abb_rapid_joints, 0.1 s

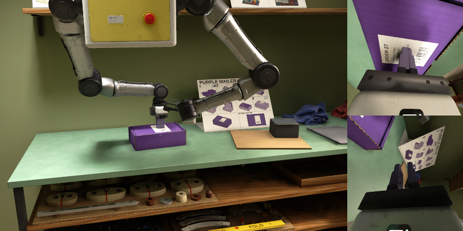R joints 4 48 -88 117 -63 -88 21, 239 -224 164, 93 -15 -35, 34 -5 94, 14. L joints 31 2 -79 78 31 -83 -1, 349 -84 86, 0 0 -100, -96 -27 0, 0. Torso joints 562. Base. Camera -1208 -107 534, 97 -3 -25, -3 -100 -1
T_ROB_R: MoveAbsJ [3.9,48.1,-88.3,117.5,-63.3,-88.3,21.2], vmax, fine, tool0;
T_ROB_R: g_MoveTo 14.4;
T_ROB_L: MoveAbsJ [31.4,2.2,-79.2,77.9,31.4,-83.4,-1.2], vmax, fine, tool0;
T_ROB_L: g_MoveTo 0.0;
Set_torso [562.1];
Set_base [0.0,0.0,0.0];

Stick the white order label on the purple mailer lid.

T_ROB_R: MoveAbsJ [3.9,48.0,-88.3,117.5,-63.4,-88.4,21.2], vmax, fine, tool0;
T_ROB_L: MoveAbsJ [31.5,2.8,-79.0,79.9,31.6,-84.9,-0.7], vmax, fine, tool0;
Set_base [0.0,-0.1,0.0];
